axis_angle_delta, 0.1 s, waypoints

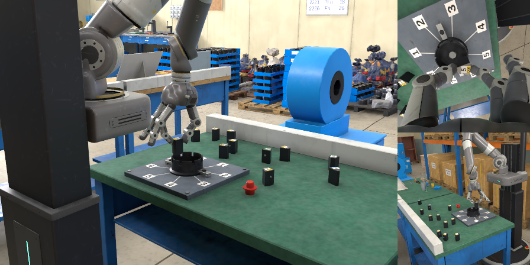R 390 49 134, -8 3 -100, -90 43 8, 26, tips 0 -26 176, 30 96 176, 0 24 177, -30 105 172. Base. Camera -590 -865 512, 74 62 -26, 64 -77 -1

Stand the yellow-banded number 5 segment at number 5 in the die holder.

position: -0.1 0.0 -0.7; rotation: 0.33 0.07 -0.94 1.0; gripper: 1.2; thumb: 0.0 1.0 -0.4; index: 0.0 0.0 0.0; middle: 0.0 -1.6 -0.5; ring: 0.0 0.3 -0.2
base: 0.0 0.0 0.0
